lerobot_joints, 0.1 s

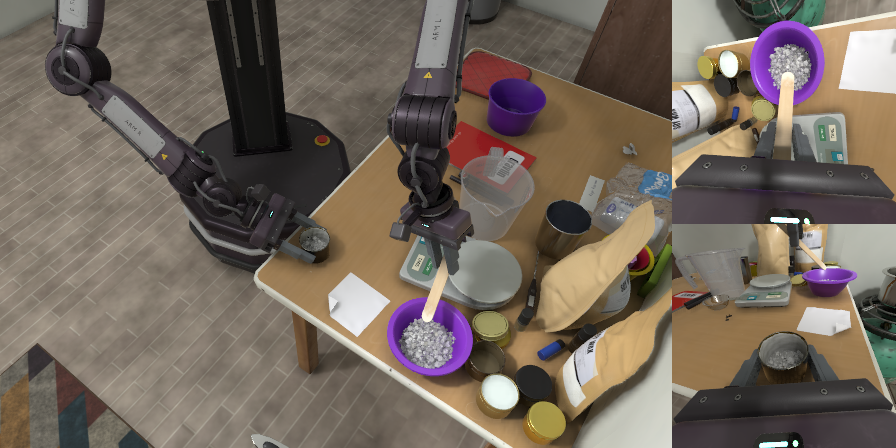R joints 30 21 -76 67 -3 12 -145, 506 92 27, 42 83 -37, 89 -46 0, 62. L joints 86 27 -111 54 -62 -10 67, 668 303 145, 27 24 -93, -74 -56 -36, 23. Torso joints 541. Camera 1148 33 918, -61 10 -79, 16 99 0
{"right_j1.pos": 30.4, "right_j2.pos": 21.3, "right_j3.pos": -76.0, "right_j4.pos": 67.0, "right_j5.pos": -3.5, "right_j6.pos": 11.5, "right_j7.pos": -145.0, "right_grip.pos": 56, "left_j1.pos": 85.8, "left_j2.pos": 27.1, "left_j3.pos": -111.2, "left_j4.pos": 54.3, "left_j5.pos": -61.7, "left_j6.pos": -10.0, "left_j7.pos": 67.2, "left_grip.pos": 21, "t1.pos": 540.9}

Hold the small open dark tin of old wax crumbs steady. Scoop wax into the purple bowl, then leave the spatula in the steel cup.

{"right_j1.pos": 30.3, "right_j2.pos": 21.2, "right_j3.pos": -76.1, "right_j4.pos": 66.8, "right_j5.pos": -3.4, "right_j6.pos": 11.6, "right_j7.pos": -145.0, "right_grip.pos": 51, "left_j1.pos": 88.8, "left_j2.pos": 23.1, "left_j3.pos": -109.5, "left_j4.pos": 56.2, "left_j5.pos": -74.8, "left_j6.pos": -7.4, "left_j7.pos": 77.8, "left_grip.pos": 0, "t1.pos": 541.6}
